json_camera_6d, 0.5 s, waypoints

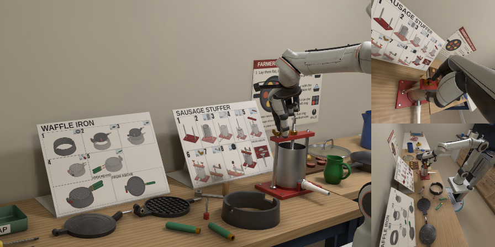R 335 22 1873, 16 93 32, -9 -31 95, 25, tips 21 35 176, 21 101 177, 9 62 101, -14 58 89, -31 56 81. Base. Camera 691, 4 -97 -24
{"arm": {"position": [0.335, 0.022, 1.873], "rotation": [-0.982, 0.186, -0.037, -0.094, -0.307, 0.947], "gripper": 0.025, "thumb": [0.021, 0.035, 0.176], "index": [0.021, 0.101, 0.177], "middle": [0.009, 0.062, 0.101], "ring": [-0.014, 0.058, 0.089], "little": [-0.031, 0.056, 0.081]}, "base": [0.000, 0.000, 0.000]}

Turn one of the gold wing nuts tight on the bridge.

{"arm": {"position": [0.337, 0.023, 1.866], "rotation": [-0.995, 0.005, -0.101, -0.099, -0.255, 0.962], "gripper": 0.025, "thumb": [0.021, 0.034, 0.176], "index": [0.021, 0.099, 0.178], "middle": [0.009, 0.062, 0.105], "ring": [-0.014, 0.057, 0.093], "little": [-0.030, 0.056, 0.084]}, "base": [0.000, 0.000, 0.000]}
